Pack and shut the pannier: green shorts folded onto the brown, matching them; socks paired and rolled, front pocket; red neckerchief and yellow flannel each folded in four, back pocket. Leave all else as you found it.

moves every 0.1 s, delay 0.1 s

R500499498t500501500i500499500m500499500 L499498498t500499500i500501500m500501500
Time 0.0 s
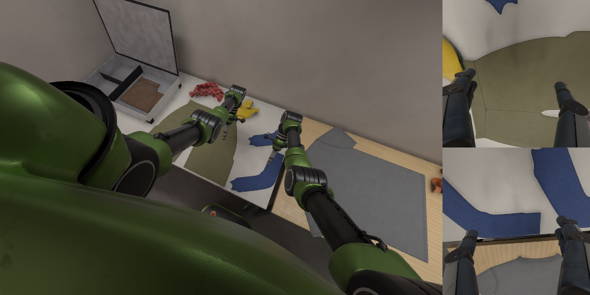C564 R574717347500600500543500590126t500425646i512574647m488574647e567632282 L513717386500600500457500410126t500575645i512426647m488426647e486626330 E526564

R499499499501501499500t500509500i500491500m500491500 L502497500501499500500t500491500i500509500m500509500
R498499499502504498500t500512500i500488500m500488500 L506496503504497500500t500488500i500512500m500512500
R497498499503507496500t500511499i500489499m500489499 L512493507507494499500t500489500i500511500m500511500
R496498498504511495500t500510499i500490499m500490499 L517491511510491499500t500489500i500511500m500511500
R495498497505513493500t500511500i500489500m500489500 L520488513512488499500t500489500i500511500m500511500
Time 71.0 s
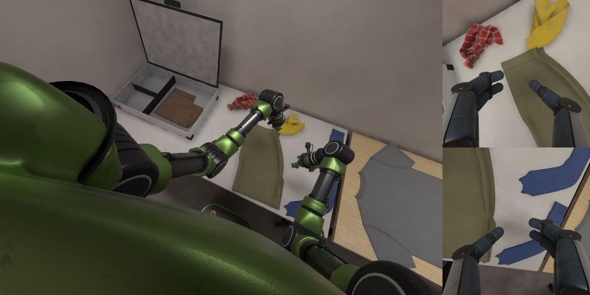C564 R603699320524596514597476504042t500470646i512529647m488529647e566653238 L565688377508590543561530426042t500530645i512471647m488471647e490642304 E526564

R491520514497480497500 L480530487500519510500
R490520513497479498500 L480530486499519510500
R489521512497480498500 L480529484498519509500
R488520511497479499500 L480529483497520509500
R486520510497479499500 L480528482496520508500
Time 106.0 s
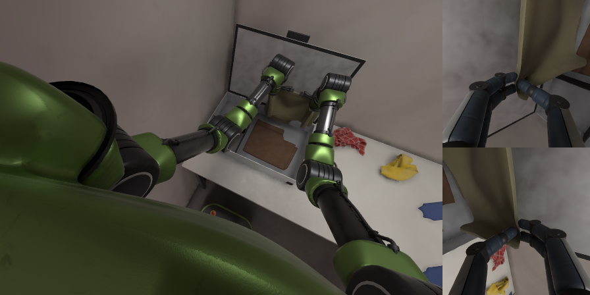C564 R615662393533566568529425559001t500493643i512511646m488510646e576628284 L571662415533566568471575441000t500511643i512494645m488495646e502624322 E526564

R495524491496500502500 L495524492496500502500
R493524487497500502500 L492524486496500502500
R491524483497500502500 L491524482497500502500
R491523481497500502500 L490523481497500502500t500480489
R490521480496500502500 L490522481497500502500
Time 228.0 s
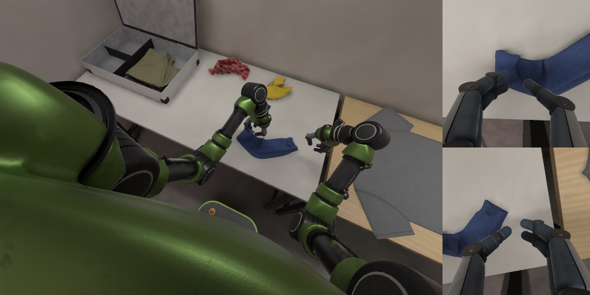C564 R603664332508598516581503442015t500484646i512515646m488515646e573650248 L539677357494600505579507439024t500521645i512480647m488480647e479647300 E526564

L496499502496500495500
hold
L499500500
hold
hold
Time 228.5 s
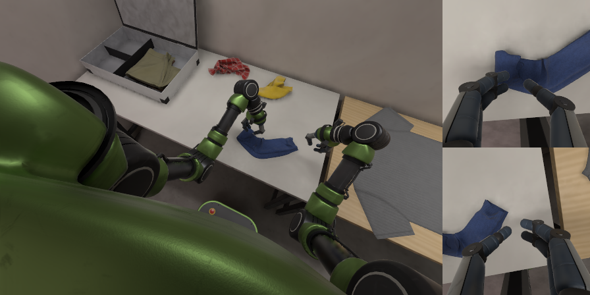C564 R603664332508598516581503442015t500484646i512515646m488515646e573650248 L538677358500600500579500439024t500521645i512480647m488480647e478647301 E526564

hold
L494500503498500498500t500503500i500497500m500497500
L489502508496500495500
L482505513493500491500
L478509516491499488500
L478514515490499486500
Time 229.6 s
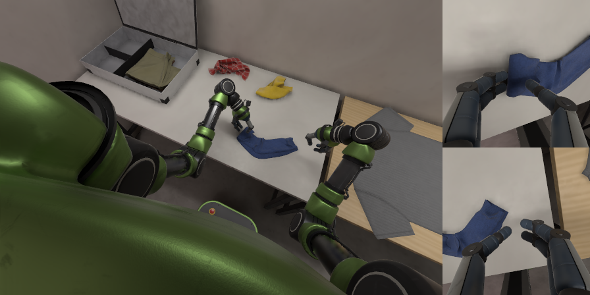C564 R603664332508598516581503442015t500484646i512515646m488515646e573650248 L529686364522596483576472442030t500524645i512477647m488477647e472647304 E526564

L499511499
hold
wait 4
L499500499
hold
L499501499
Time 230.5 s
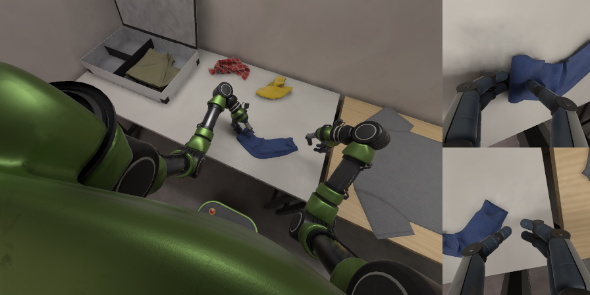C564 R603664332508598516581503442015t500484646i512515646m488515646e573650248 L529690364525595481575469442030t500524645i512477647m488477647e471647304 E526564

hold
L500501499
hold
hold
hold
Lt500497500i500504500m500504500
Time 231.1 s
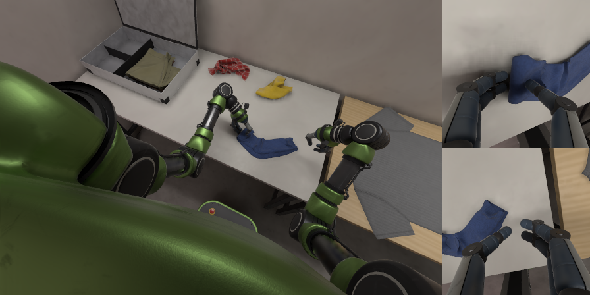C564 R603664332508598516581503442015t500484646i512515646m488515646e573650248 L529690364525595481575469442030t500524645i512477647m488477647e471647304 E526564

Lt500489500i500512500m500512500
Lt500489500i500511500
Lt500497499i500503499m500503499
L499500500t500494498i500505498m500505498
Lt500494498i500505498m500505498
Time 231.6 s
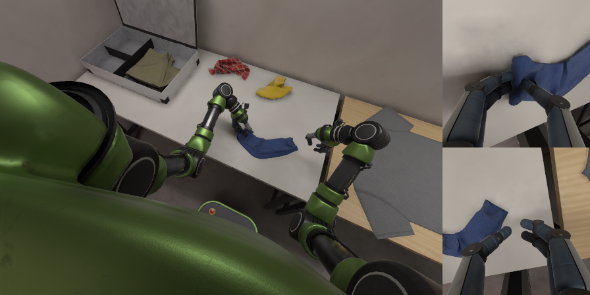C564 R603664332508598516581503442015t500484646i512515646m488515646e573650248 L529690364525595481575469442011t500515645i512487646m488486646e471647304 E526564

hold
L500501499
hold
L500501499
hold
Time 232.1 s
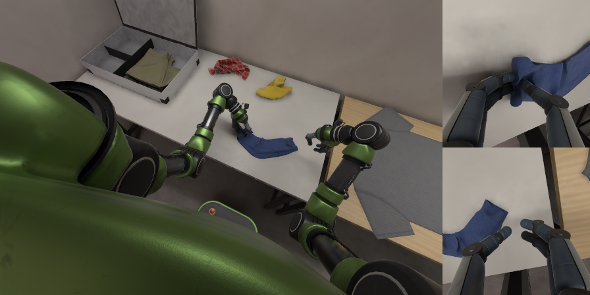C564 R603664332508598516581503442015t500484646i512515646m488515646e573650248 L529691364525595481575469442004t500511644i512490645m488489645e471647305 E526564

L499501499
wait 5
L500500499
hold
hold
hold
hold
L500501500
hold
L499500499
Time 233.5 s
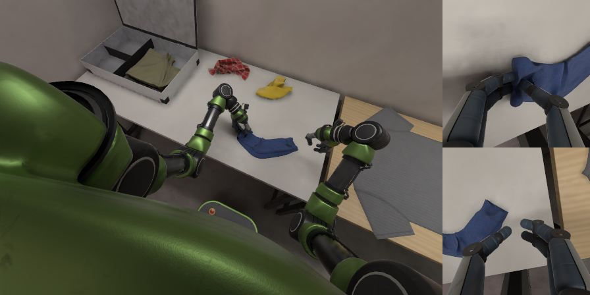C564 R603664332508598516581503442015t500484646i512515646m488515646e573650248 L529691364525595481575469442004t500511644i512490645m488489645e471647305 E526564

hold
L499500499
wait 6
L500501499
hold
hold
hold
L500496499502500502500
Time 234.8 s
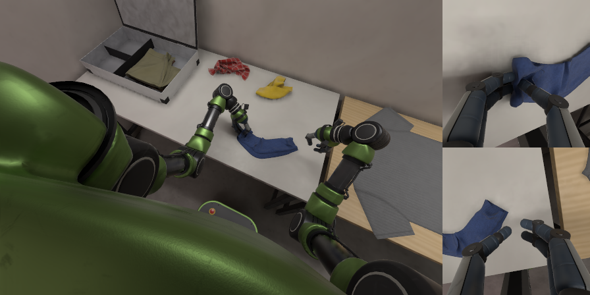C564 R603664332508598516581503442015t500484646i512515646m488515646e573650248 L529692365525595481575469442004t500511644i512490645m488489645e471647305 E526564

L501492498504500505500
L503487497507500509500
L505484495509500511500
L506482494511500513500
L507482493511500514500
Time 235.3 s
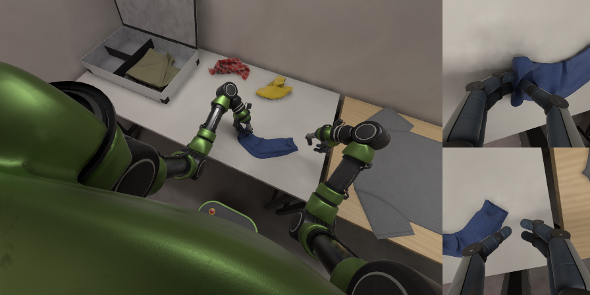C564 R603664332508598516581503442015t500484646i512515646m488515646e573650248 L530688364515598488578481440004t500511644i512490645m488489645e472648303 E526564

L507483493512499515500
L508485492512498516500
L509486491512498516500
L511487490512498516500
L511489489512499516500
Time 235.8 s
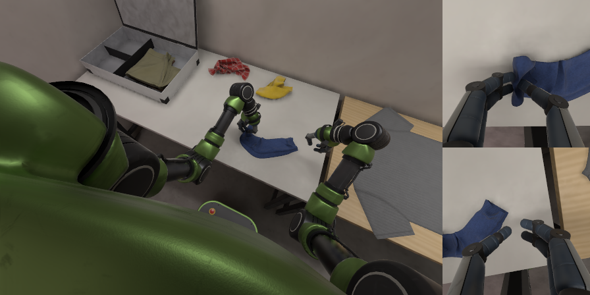C564 R603664332508598516581503442015t500484646i512515646m488515646e573650248 L533681361491599506580511441004t500511644i512490645m488489645e477648299 E526564

L512491488512499516500
L512495488512498516500
L512497488511497515500
L513499489511497515500
L513500488511497516500
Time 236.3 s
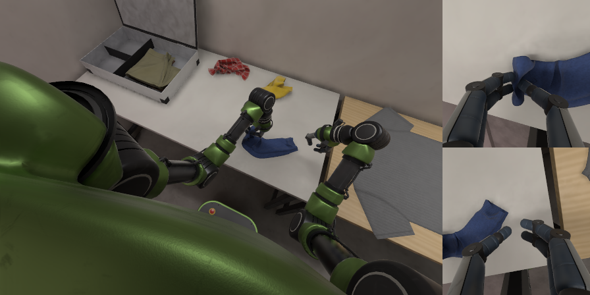C564 R603664332508598516581503442015t500484646i512515646m488515646e573650248 L538679357469593521576538447004t500511644i512490645m488490645e484647296 E526564

L514502488511497516500
L514502487511497516500
L514503487511497516500
L514503487511497516500
L514506487511497516500
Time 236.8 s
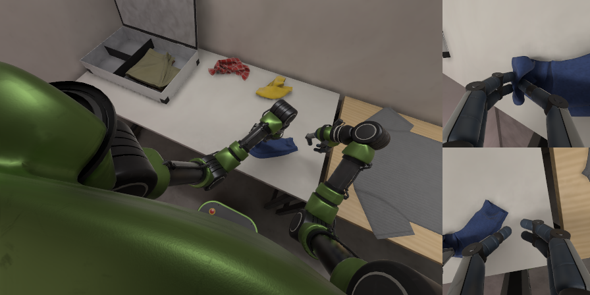C564 R603664332508598516581503442015t500484646i512515646m488515646e573650248 L543680353449580532567560457004t500511644i512490645m488490645e490646294 E526564

L514509488511496516500
L513512489510496515500
L512514490508497513500
L509512492506498509500
L505508495504499506500
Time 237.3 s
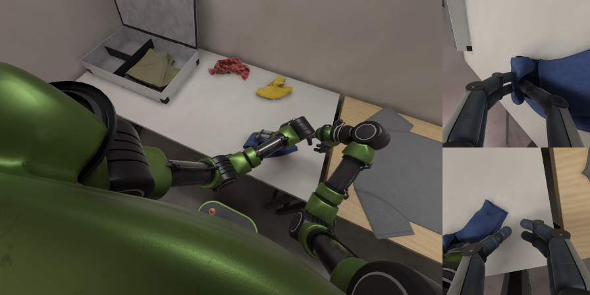C564 R603664332508598516581503442015t500484646i512515646m488515646e572650248 L548684349431561539553579470004t500511644i512490645m488490645e501641292 E526564

L502504497
hold
L499500499
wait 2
Lt500499500i500501500m500501500
Lt500504501i500497501m500497501
Lt500509501i500492501m500492501
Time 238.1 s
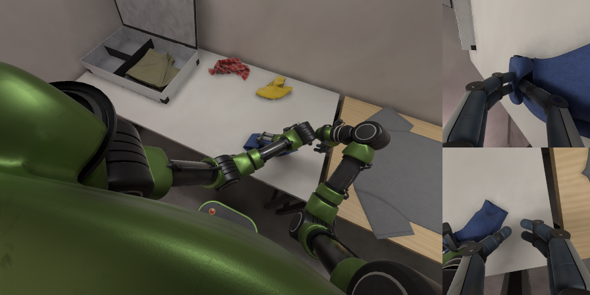C564 R603664332508598516581503442015t500484646i512515646m488515646e573650248 L549685348429559539551581472004t500511644i512490646m488489646e502640292 E526564

Lt500510501i500491501m500491501
hold
hold
hold
hold
